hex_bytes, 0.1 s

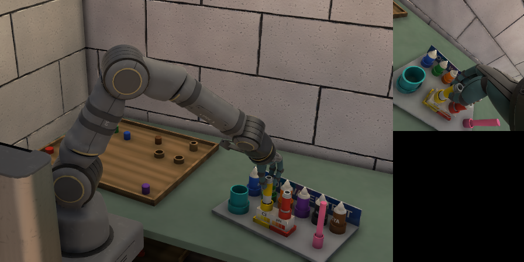R 194 701 1159, 2 100 4, 70 -4 71, 15, tips 13 25 104, 21 53 105, 5 53 105. Base. Camera 1692, 1 44 90, 100 -2 0

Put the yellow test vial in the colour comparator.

7FD7FD827800800800FFF800800800800800800800800800800800800
